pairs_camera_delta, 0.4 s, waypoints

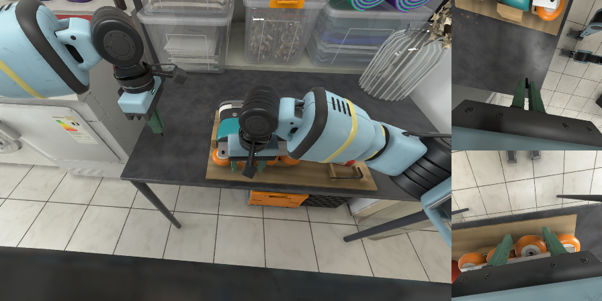R 60 48 495, -1 58 82, -100 1 -2, 62. L -176 -63 458, 0 59 81, -7 81 -59, 9. Base. Camera 1208, 0 -58 -81

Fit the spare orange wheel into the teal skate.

R: position x=-1 y=+5 z=-4 rotation rx=-0.1 ry=+0.0 rz=+0.0 | L: position x=+0 y=+0 z=+0 grip=-9 | base forward=+0 left=+0 turn_left=+0.0
